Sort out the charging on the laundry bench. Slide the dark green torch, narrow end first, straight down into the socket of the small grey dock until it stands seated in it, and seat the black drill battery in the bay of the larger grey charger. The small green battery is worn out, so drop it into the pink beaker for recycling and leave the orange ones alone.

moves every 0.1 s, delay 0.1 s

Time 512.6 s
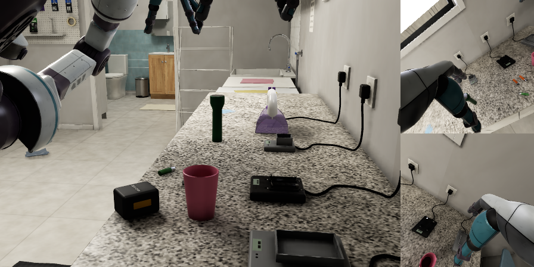C515 R523488427500600500599500485119t521486652i530630654m506630655e453487339 L484495551501600501401501515119t521514652i530370654m506370654e405520619

hold
L505505503t500497501i500503501m500504500
L513513507t500493501i500507501m500507500
L523523514t500490501i500510501m500510500
L532532519t500489500i500510500m500511500
L537537522t500490500i500509500m500511500
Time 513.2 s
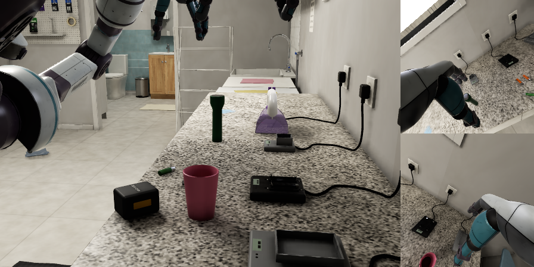C515 R523488427500600500599500485119t521486652i530630654m506630655e453487339 L492503556500600500401500515101t522503653i530382655m506381654e407526620

L538539522500500500500t500490500i500510500m500511500
L538539523t500495500i500502500m500502500
L538539523500500500500t500486500i500507500m500504500
L537540522t500498500i500501500
L534541520t500498500m500502500
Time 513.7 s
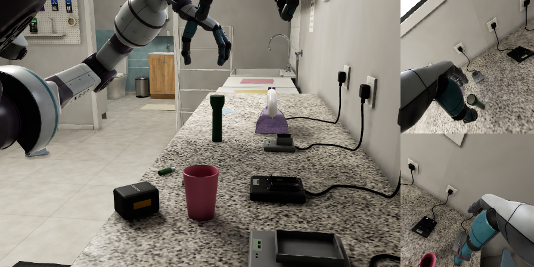C515 R523488427500600500599500485119t521486652i530630654m506630655e453487339 L511522567499600500401499515077t522488653i530392655m506391654e410537621

L526538515t500504500i500500499m500501500
L515531509i500501500
L506520503
L501509500
hold
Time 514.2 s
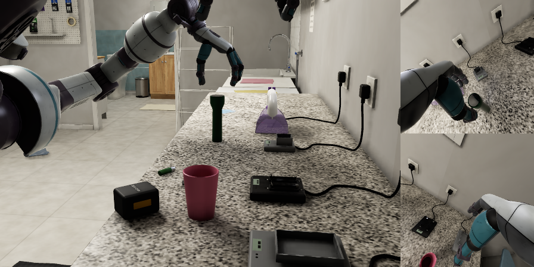C515 R523488428500600500599500485119t521486652i530630654m506630655e453487339 L519536572500600500401500515080t521492653i530392655m506391654e410545621

hold
hold
L499509499
L498519499
L498526499
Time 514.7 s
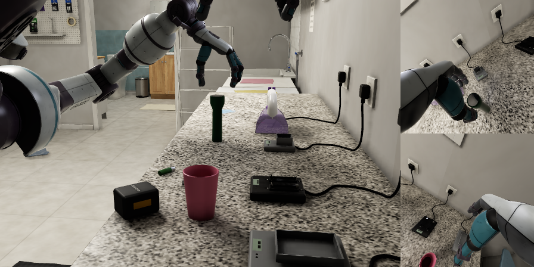C515 R523488427500600500599500485119t521486652i530630654m506630655e453487339 L518539571500600500401500515080t521492653i530392655m506391654e410549621

L500526500
L500523499
L500517499
L500509500
L500504500
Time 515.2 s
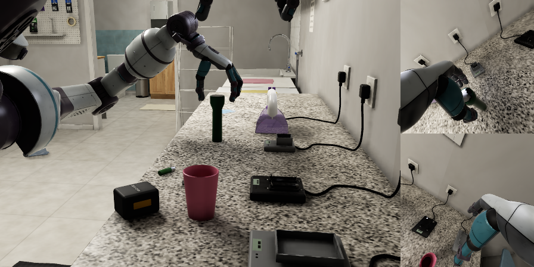C515 R523488427500600500599500485119t521486652i530630654m506630655e453487339 L518549571500600500401500515080t521492653i530392655m506391654e409558621

L500501500500499500500
hold
hold
hold
Lt500497500i500502500m500503500
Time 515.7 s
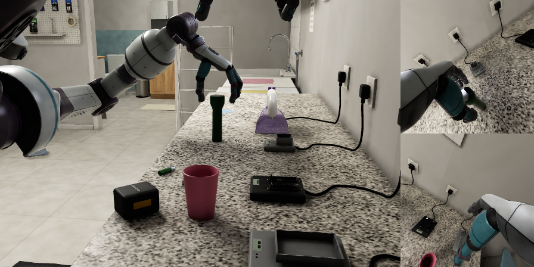C515 R523488427500600500599500485119t521486652i530630654m506630655e453487339 L518549571500600500401500515080t521492653i530392655m506391654e409558621

Lt500495500i500504500m500505500
Lm500505500
Lt500496500i500504500m500505500
Lt500496500i500504500m500505500
Lt500496500i500504500m500505500
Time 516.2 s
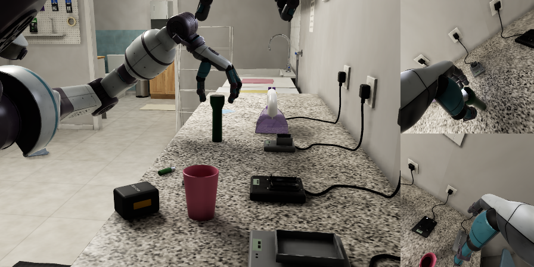C515 R523488427500600500599500485119t521486652i530630654m506630655e453487339 L518549571500600500401500515067t522486653i530397655m506399655e409558621

Lt500496500i500504500m500505500
Lt500496500i500505500m500505500
Lt500496500i500505500m500505500
Lt500496500i500505500m500505500
Lt500496500i500506500m500505500
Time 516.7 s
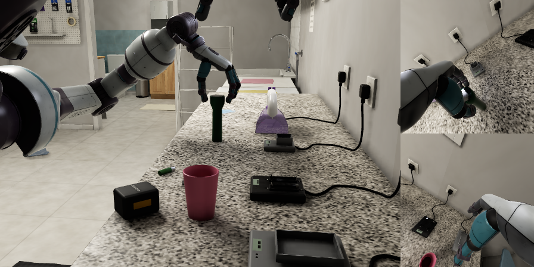C515 R523488427500600500599500485119t521486652i530630654m506630655e453487339 L518549571500600500401500515054t522480653i530405655m506406655e409558621

Lt500496500i500506500m500505500
Lt500496500i500506500m500505500
Lt500496500i500506500m500505500
Lt499496500i500506500m500505500
Lt499500500i500502500m500501500
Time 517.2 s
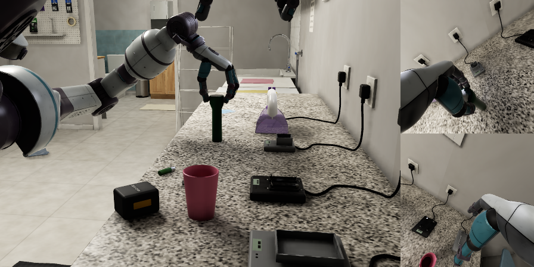C515 R523488427500600500599500485119t521486652i530630654m506630655e453487339 L518549571500600500401500515042t522476654i530413655m506413655e409558621

Lt500493499i500504499m500501499
Lt501486498i500507498m500503499
Lt501484497i500509497m500504498
Lt501489498i500507498m500504499
Lt501488498i500509498m500505499
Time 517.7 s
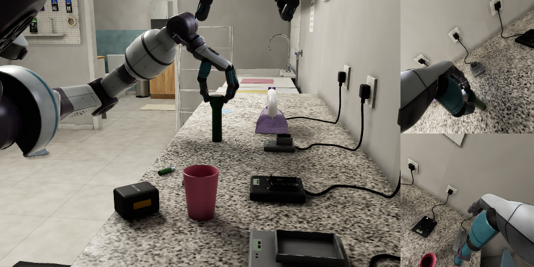C515 R523488428500600500599500485119t521486652i530630654m506630655e453487339 L518549571500600500401500515040t521474653i530414654m506413654e409558621

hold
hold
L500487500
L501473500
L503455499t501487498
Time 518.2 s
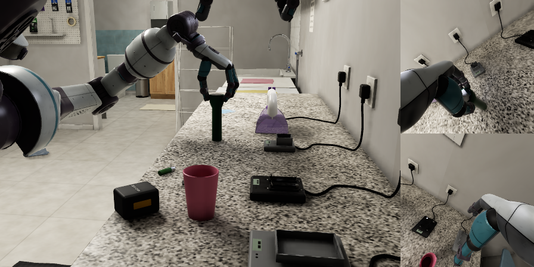C515 R523489428500600500599500485119t521486652i530630654m506630655e453487339 L519545571500600500401500515040t522474653i530414654m506414655e410554621

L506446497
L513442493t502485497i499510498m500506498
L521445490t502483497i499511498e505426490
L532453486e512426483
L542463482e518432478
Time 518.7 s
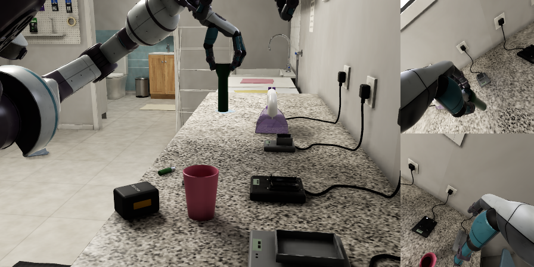C515 R523488428500600500599500485119t521486652i530630654m506630655e453487339 L527518567499600500401499515039t522474653i530414655m505414654e412519617

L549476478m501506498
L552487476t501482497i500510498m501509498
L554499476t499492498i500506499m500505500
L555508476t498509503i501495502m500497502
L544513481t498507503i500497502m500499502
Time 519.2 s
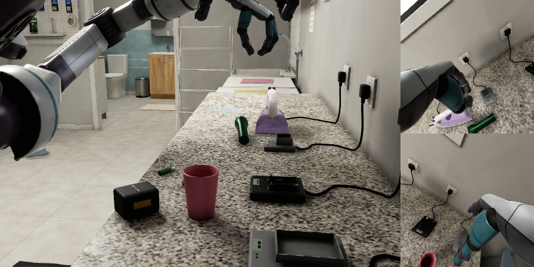C515 R523488427500600500599500485119t521486652i530630654m506630655e453487339 L552512555499600500401499515013t523457651i529426653m506421653e428493602

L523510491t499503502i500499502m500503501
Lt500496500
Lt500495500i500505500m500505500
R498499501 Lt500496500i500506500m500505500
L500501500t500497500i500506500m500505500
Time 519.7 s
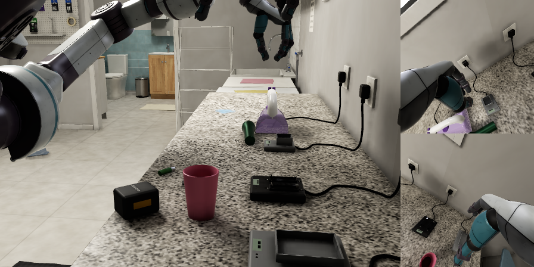C515 R523488428501600500599499485119t521486652i530630654m506630655e453487339 L558514553500600500401500515011t522458653i530428655m506426655e431492600

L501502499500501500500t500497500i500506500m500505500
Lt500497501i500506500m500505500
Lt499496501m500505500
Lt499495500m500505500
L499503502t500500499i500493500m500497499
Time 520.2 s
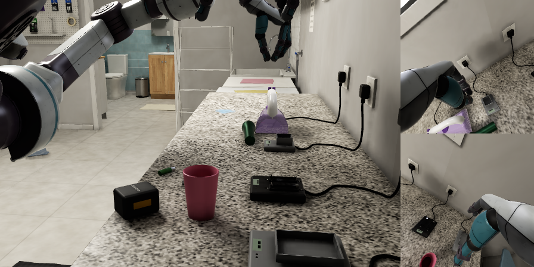C515 R523488428500600500599500485119t521486652i530630654m506630655e453487339 L558515553500600500401500516000t521453654i529435655m506434655e431492600

L497512506499500500500t500505500i500490500m500492500
L493524513498499500500t500510500i500486501m500488500
L489536521496498501500t500511500i500489500m500488501
L487544527495498501500t500511500i500489499m500489500
L486549529494498501500t500511500i500490499m500489500
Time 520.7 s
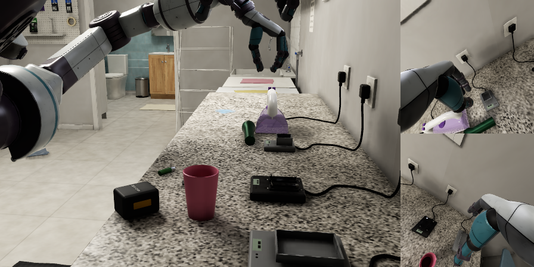C515 R523489427500600500599500485119t521486652i530630654m506630655e453487339 L554528560499600495401500514025t521465653i530419655m506419655e426503608

L486550529495498500500t500512500i500489500m500489500
L486551528495498501500t500512500i500489500m500489500
L486549526495498501500t500509500i500492500m500492500
L487550524495498501500
L490547520496498501500
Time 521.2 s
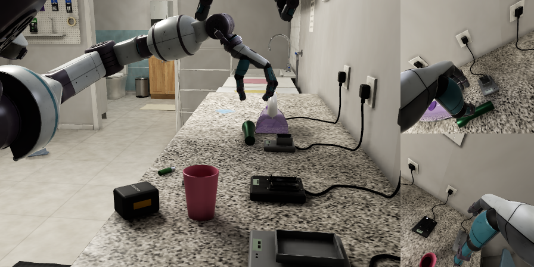C515 R523488428500600500599500485119t521486652i530630654m506630655e453487339 L547553573499599486401501510055t521480653i530404655m506404655e417528618

L494539512
L497526505
L499512500
hold
L500500500
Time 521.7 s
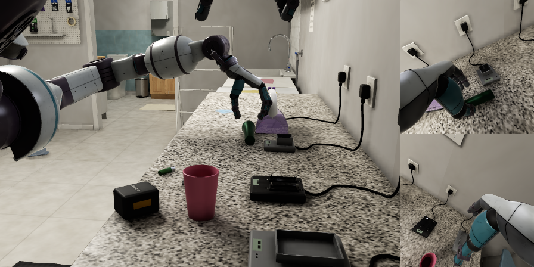C515 R523489427500600500599500485119t521486652i530630654m506630655e453487339 L546565576499599484400500509056t521480653i530404655m506404655e414537620

hold
L500501500
L500506498
L500513496
L500521496
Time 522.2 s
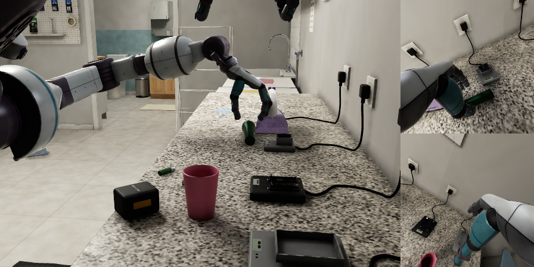C515 R523489427500600500599500485119t521486652i530630654m506630655e453487339 L546567576498599485400500509056t521480653i530404655m506404655e414538620

L500524496
L500523496
L500519496
L499515497
L499513498
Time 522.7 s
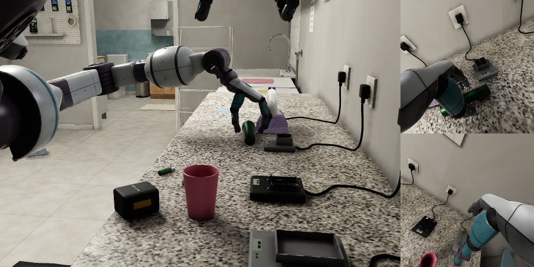C515 R523489427500600500599500485119t521486652i530630654m506630655e453487339 L546577574498599485400500509056t521480653i530404655m506404655e413542621

L500508499
hold
hold
Lt500497500i500501500m500501500
L500500500t500494500i500504500m500505500
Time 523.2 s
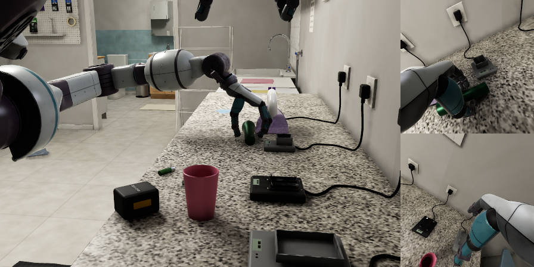C515 R523489427500600500599500485119t521486652i530630654m506630655e453487339 L546579574498599485400500509055t521480653i530404655m506404655e413542621

Lt500493500i500505500
Li500505500m500505500
Lt500496500i500505500m500505500
Lt500496500i500505500m500505500
Lt500496500i500505500m500505500
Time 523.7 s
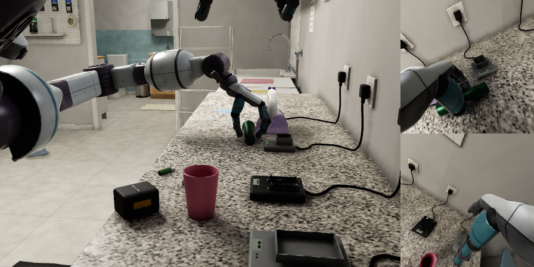C515 R523489427500600500599500485119t521486652i530630654m506630655e453487339 L546579574498599485400500509039t521472653i530412655m506412655e413542621

Lt500495500i500505500m500505500
Lt500495500i500505500m500505500
Lt500495500i500505500m500505500
Lt500499500i500501500m500501500
Lt501489497i500506498m500503498
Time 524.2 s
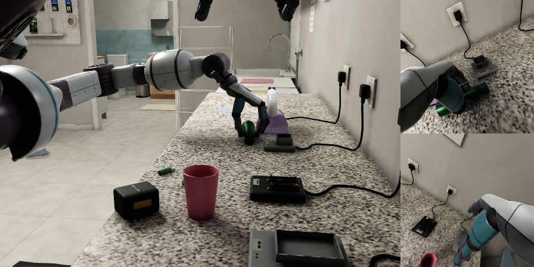C515 R523489427500600500599500485119t521486652i530630654m506630655e453487339 L546579574499599485400500509030t521468654i530418655m506418655e413542621

Lt502479494i500512496m500506497
Lt502474492i500516495m500508497
Lm500508497
Lt502475492i500517495m500509497
hold
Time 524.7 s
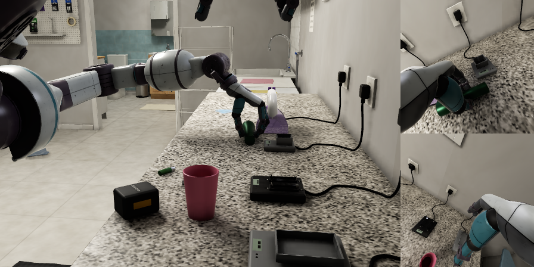C515 R523489428500600500599500485119t521486652i530630654m506630655e453487339 L546580574498599484400500509026t521465653i530418654m506418654e413542621

hold
L500491500
L500481500
L500467499501501499500
L500460499504502497500
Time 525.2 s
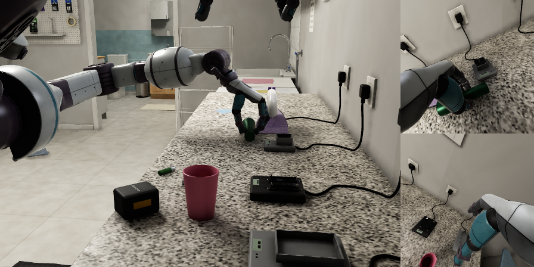C515 R523489428500600500599500485119t521486652i530630654m506630655e453487339 L546575574498599484400500509026t521465653i530419654m506418654e413541620

L500462497511505494500
L500469494518509490500
L500475492522511488500
L501477492522512487500
L502478491522512487500
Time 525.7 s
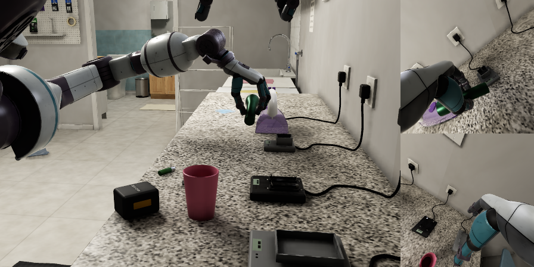C515 R523489428500600500599500485119t521486652i530630654m506630655e453487339 L547558572515598512404512526026t521465653i530419654m506418654e414536620

L503480489522512487500
L505481486522512487500
L507485485522511487500
L509489484521511488500
L510493483521511488500e504497499
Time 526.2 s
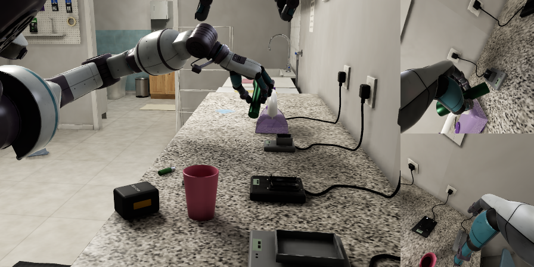C515 R523489427500600500599500485119t521486652i530630654m506630655e453487339 L551549567541581542415517549026t521465653i530419654m506418654e414533620

L511497481521512487500e504499499
L511501481522512487500e504500499
L512504481522512487500e505497498
L512506481522511487500
L513508481522512486500
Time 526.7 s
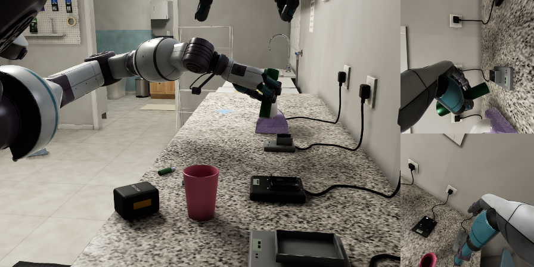C515 R523488428500600500599500485119t521486652i530630654m506630655e453487339 L558548558566550557430511571026t521465653i530419654m506418654e417531619

L513509482522512487500
L516511480518510489500
L518513478514508492500
L515517480508505495500
L509517488
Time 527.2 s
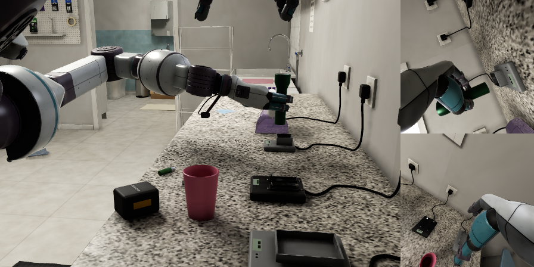C515 R523488428500600500599500485119t521486652i530630654m506630655e453487339 L566552549580522556443500582026t521465653i530419654m506418654e422527616

L503512495
hold
hold
L500499500
hold
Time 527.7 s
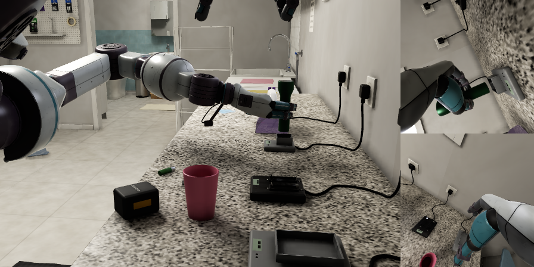C515 R523488427500600500599500485119t521486652i530630654m506630655e453487339 L567556546581521555443500582026t521465653i530419654m506418654e426525614

L501503500
L501509500
L501514500
L501516500
L500516500
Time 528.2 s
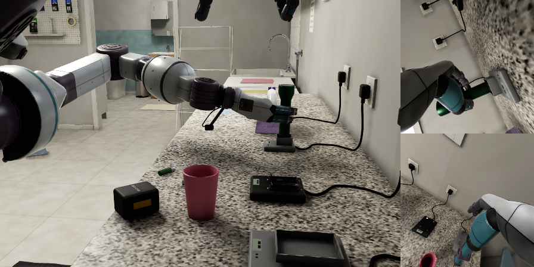C515 R523489428500600500599500485119t521486652i530630654m506630655e453487339 L568561546581521555443500582026t521465653i530419654m506418654e427525614

L500515500
L499513500
L500510500
L500507499
hold
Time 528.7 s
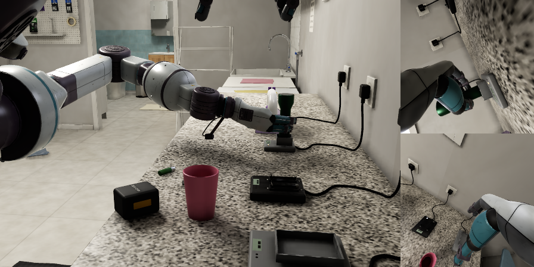C515 R523488428500600500599500485119t521486652i530630654m506630655e453487339 L568566546581521555443501582026t521465653i530419654m506418654e428527614

L500503500
hold
hold
Lt503481495i499512497m501507498
Lt501494498i500504499m500502499
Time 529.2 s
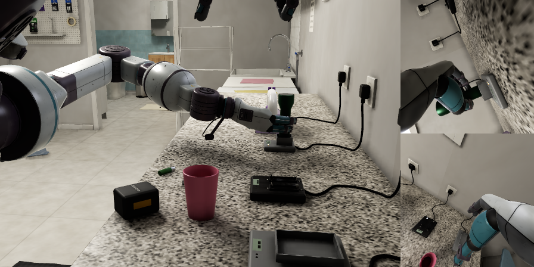C515 R523488427500600500599500485119t521486652i530630654m506630655e453487339 L568566546581521555443501582026t521465653i530419654m506418654e428527614

Lt500501500i501500500m500499500
Li501499500
Li500499500m500499500
Lt501500500i500499500m500499500
Lt501502500i500497500m500497500
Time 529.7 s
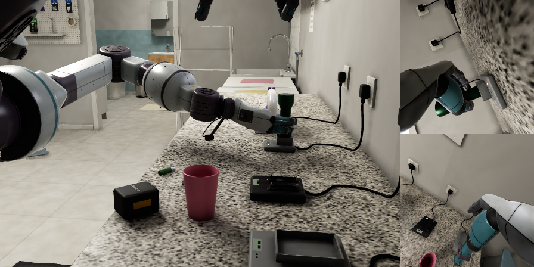C515 R523489428500600500599500485119t521486652i530630654m506630655e453487339 L568567546581521555443500582031t520468653i530416655m506416654e428527614

Lt501507500i500493500m500494500
Lt501511500i500490500m500491500
Lt500511500i500489500m500489500
Lt500511500i500489500m500489500
Lt500510500i500490500m500490500
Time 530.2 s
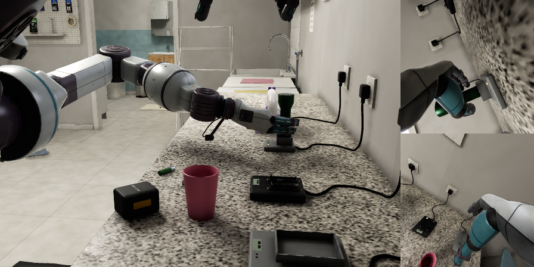C515 R523489428500600500599500485119t521486652i530630654m506630655e453487339 L568567546581521555443500582057t521481653i530403655m506403655e428527614

Li500494500
hold
hold
hold
hold
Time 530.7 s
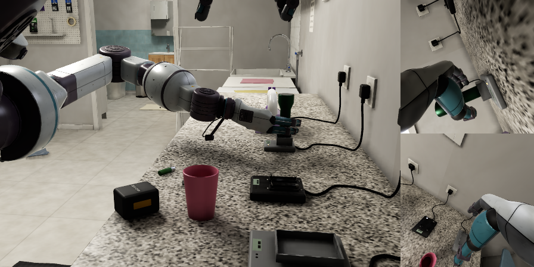C515 R523489428500600500599500485119t521486652i530630654m506630655e453487339 L568567546581521555443500582070t521487653i530397655m506397654e428527614

hold
R493509502501497500500 L491496494
R484519504502494500500 L480490486
R474531505504491501500 L467483477
R468538506505488501500 L461479474499499501500
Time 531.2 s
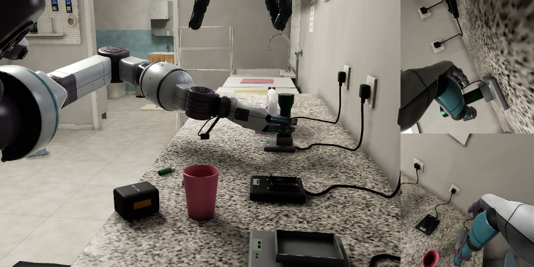C515 R518495429500600502600500492119t521486652i530630654m506630655e453492334 L561563542581521555444501583070t521487653i530397655m506397654e426528615

R465543507506487502500 L461476479493496506500
R464545509506486502500 L465473487487493511500
R464545509506486502500e493533473 L470472498482491515500
R464545509506486502500e491532474 L473472507479491517500
R464544509506486502500 L477471515478490518500
